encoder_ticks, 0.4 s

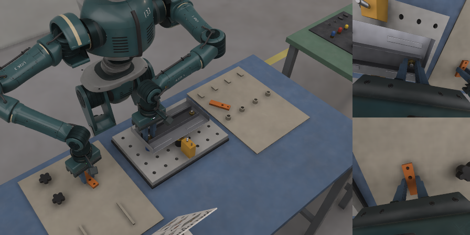R joints 74 80 -97 117 -104 71 30, 352 -367 871, 0 0 -100, 16 -99 0, 23. L joints 91 -6 -98 82 93 -81 87, 383 -125 956, -1 -2 -100, -1 -100 2, 20. Torso joints 430. Base. Camera 1122 -622 1971, -53 45 -72, 62 78 3
2885,2955,946,3375,869,2856,2391,23,3079,1974,932,2977,3103,1126,3043,20,430,0,0,2048

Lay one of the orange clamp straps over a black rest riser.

2887,2956,948,3378,870,2860,2391,0,3082,1975,935,2977,3105,1123,3042,35,430,0,0,2048
